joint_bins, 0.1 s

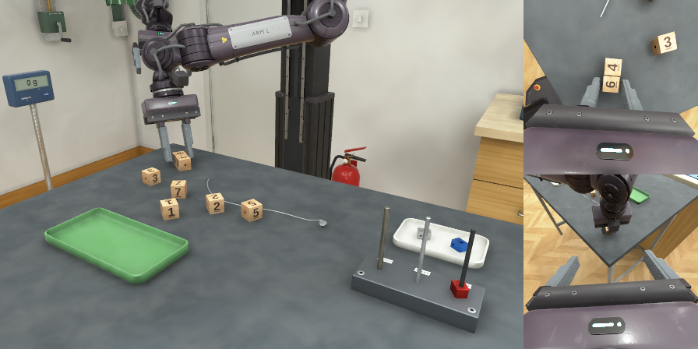R joints 8 69 -58 125 -4 -9 -144, 385 -84 166, 49 69 -52, 84 -53 10, 110. L joints 23 8 -42 71 -17 -89 -59, 509 101 21, 14 33 -93, 92 -40 0, 35. Torso joints 930. Camera 1057 781 334, -71 -59 -39, -64 77 0

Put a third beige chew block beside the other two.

128 128 128 128 128 128 128 255 127 128 131 134 126 123 127 82 128
